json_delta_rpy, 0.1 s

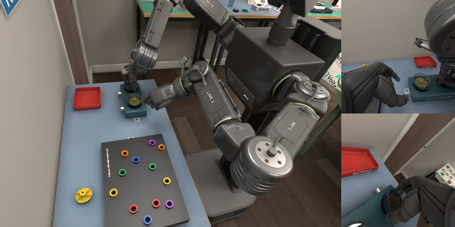R 514 -180 64, 0 0 -100, 29 -96 0, 51, tips 12 7 105, 20 71 106, 4 71 105, -8 34 54, -18 33 49. L 464 -5 120, 16 -55 -82, -96 -27 0, 24, tips 13 -14 105, 13 -64 105, 5 -37 62, -8 -34 56, -18 -33 50. Base. Camera 613 518 582, -28 -67 -69, -95 29 11

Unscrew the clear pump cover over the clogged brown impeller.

{"right": {"position": {"x": -0.2, "y": 1.3, "z": 0.2}, "rotation": {"roll": 0.0, "pitch": -0.1, "yaw": 12.1}, "grip": 0.44, "thumb": {"thumb_x": -0.1, "thumb_y": 2.7, "thumb_z": -3.0}, "index": {"index_x": -0.1, "index_y": -3.6, "index_z": -1.9}, "middle": {"middle_x": -0.6, "middle_y": -3.7, "middle_z": -1.1}, "little": {"little_x": 0.5, "little_y": 0.0, "little_z": -1.6}}}
